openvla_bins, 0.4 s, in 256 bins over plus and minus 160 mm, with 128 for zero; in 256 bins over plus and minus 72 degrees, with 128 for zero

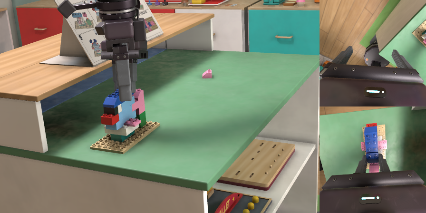R -88 -46 1344, 2 100 5, -88 -1 47, 31. L -63 -41 956, 8 94 33, -8 -33 94, 110. Base. Camera 519, -8 -94 -33

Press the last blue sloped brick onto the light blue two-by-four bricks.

129 133 128 138 126 131 0 128 128 128 128 128 128 255 128 128 128
